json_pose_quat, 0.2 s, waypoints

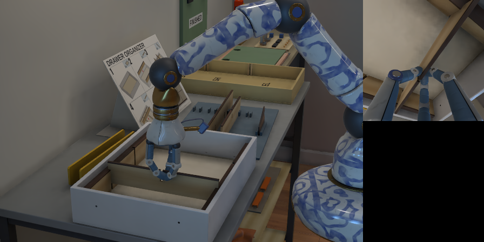R 545 155 87, 0 0 -100, 24 97 0, 0, tips 0 -10 145, 4 5 145, -5 5 144. Camera 368 1355 696, 11 -93 -36, -99 -12 0
{"arm": {"position": [0.545, 0.155, 0.087], "rotation": [0.001, 0.120, 0.993, 0.000], "gripper": 0.000, "thumb": [0.000, -0.010, 0.145], "index": [0.004, 0.005, 0.145], "middle": [-0.005, 0.005, 0.144]}}

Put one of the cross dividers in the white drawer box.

{"arm": {"position": [0.544, 0.155, 0.068], "rotation": [0.002, 0.120, 0.993, 0.000], "gripper": 0.043, "thumb": [0.000, 0.021, 0.122], "index": [-0.030, -0.017, 0.107], "middle": [0.027, -0.016, 0.109]}}
